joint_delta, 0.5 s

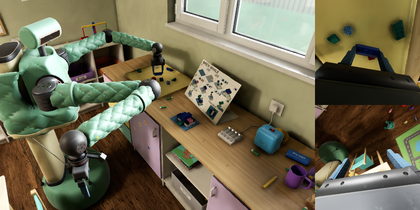R joints 94 13 78 123 81 97 43, 259 -763 959, 0 0 -100, 0 -100 0, 110. L joints 91 51 -93 100 89 -87 -47, 804 288 826, 0 0 -100, -99 11 0, 62. Torso joints 511. Camera 419 -1374 1712, 18 79 -58, 97 -24 -3

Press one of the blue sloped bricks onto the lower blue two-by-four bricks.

R500500500500500500499500 L502392508480506491655490
